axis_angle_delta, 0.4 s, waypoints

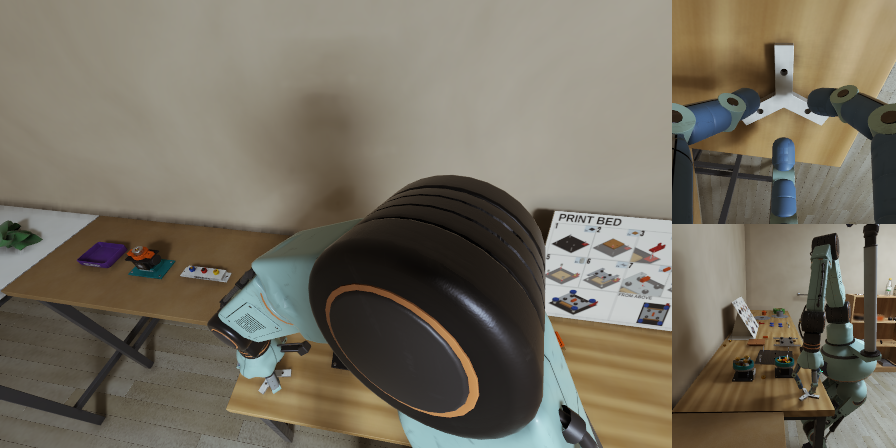R 245 363 41, 0 0 -100, -88 47 0, 39, tips 0 -28 147, 24 14 146, -24 13 146. Base. Camera 59 210 669, 74 0 -68, 0 -100 0

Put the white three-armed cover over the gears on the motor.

position: 0.0 -0.1 -2.7; gripper: 4.0; thumb: 0.0 0.0 0.0; index: 0.1 0.0 0.0; middle: 0.0 0.0 0.0
